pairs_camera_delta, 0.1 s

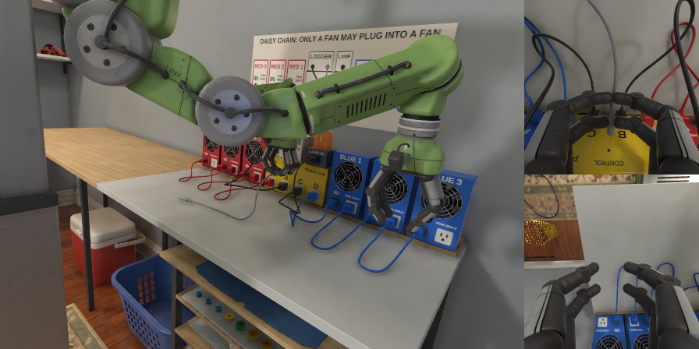R 245 78 537, -3 95 32, -75 -24 61, 34, tips 19 -25 146, 18 25 146, -18 25 146, -18 -25 146. L 52 3 970, -10 96 25, -76 -23 61, 0, tips 18 8 130, 18 -6 130, -18 -10 129, -18 10 129. Base. Camera 344, 9 -96 -26

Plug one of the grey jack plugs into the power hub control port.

R: position x=+0 y=+0 z=+0 grip=+1 thumb thumb_x=+0 thumb_y=+0 thumb_z=+0 index index_x=+0 index_y=+0 index_z=+0 middle middle_x=+0 middle_y=+1 middle_z=+0 ring ring_x=+0 ring_y=+0 ring_z=+0 | L: position x=+9 y=-1 z=+10 rotation rx=+0.4 ry=+0.0 rz=-0.6 thumb thumb_x=+0 thumb_y=-17 thumb_z=-13 index index_x=+0 index_y=+26 index_z=-21 middle middle_x=+0 middle_y=+23 middle_z=-16 ring ring_x=+0 ring_y=-24 ring_z=-17 | base forward=+0 left=+0 turn_left=+0.0
